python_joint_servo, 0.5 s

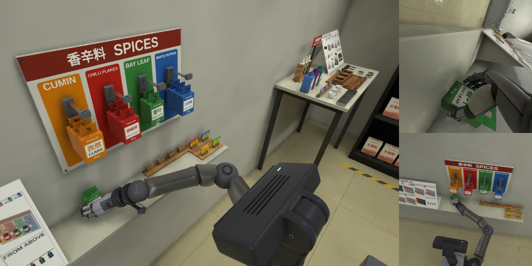R joints 107 20 77 83 -109 -28 -27, 637 113 810, 83 1 -56, -2 100 -1, 61, tips 12 3 104, 18 78 106, 3 77 105, -11 79 102. Torso joints 491. Base. Camera 32 271 1522, 53 -61 -58, -73 -68 4
arm.servo_j([1.869, 0.343, 1.341, 1.450, -1.903, -0.481, -0.477])
arm.gripper.move(0.061)
arm.move_thumb(0.012, 0.003, 0.104)
arm.move_index(0.018, 0.078, 0.106)
arm.move_middle(0.003, 0.077, 0.105)
arm.move_ring(-0.011, 0.079, 0.102)
torso.move(0.491)
base.move(0.000, 0.000, 0.000)

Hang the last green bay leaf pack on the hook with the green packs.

arm.servo_j([1.861, 0.333, 1.334, 1.424, -1.888, -0.466, -0.500])
arm.gripper.move(0.041)
arm.move_thumb(0.013, 0.013, 0.104)
arm.move_index(0.018, 0.073, 0.106)
arm.move_middle(0.003, 0.073, 0.105)
arm.move_ring(-0.010, 0.074, 0.102)
